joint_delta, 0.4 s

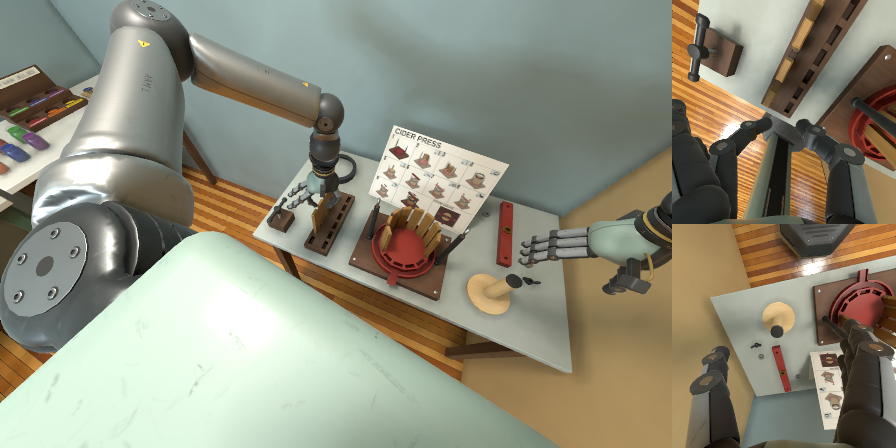R joints 131 44 -132 112 -69 22 62, 497 -274 370, -1 0 -100, 0 100 0, 126, tips 0 -75 145, 23 74 147, 0 74 147, -23 74 147. L joints 107 48 -128 111 -67 2 -89, 466 308 218, -4 7 -100, 53 -85 -8, 27, tips 0 23 145, 23 -102 129, 0 -21 147, -23 -100 132. Torso joints 846. Base. Camera 114 37 798, 45 28 -85, 52 -85 0

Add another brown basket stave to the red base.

R500500500499500501499500i500500500m500500500r500500500 L447551529497497434225501t500500500i500500500m500500500r500496496 T499 B500500500
